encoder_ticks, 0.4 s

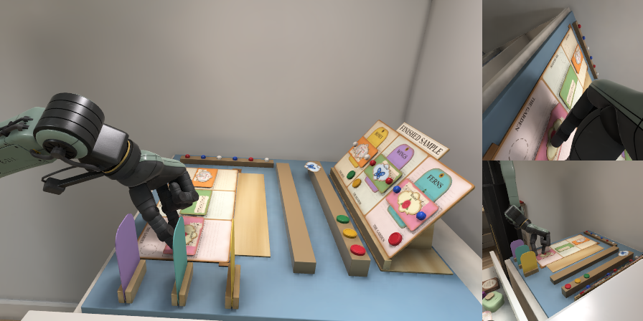R joints 38 -2 114 38 -86 -103, 504 -174 40, 43 -30 -85, 51 86 -5, 24, tips 14 9 148, 25 49 146, 8 54 76, -14 52 67. Torso joints 616. Camera 440 -684 378, 30 88 -37, 95 -31 4
2483,2021,3341,2483,1065,879,24,14,9,148,25,49,146,8,54,76,-14,52,67,616

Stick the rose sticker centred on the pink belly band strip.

2483,2022,3340,2483,1064,879,18,20,33,149,20,81,150,8,54,86,-14,50,76,616
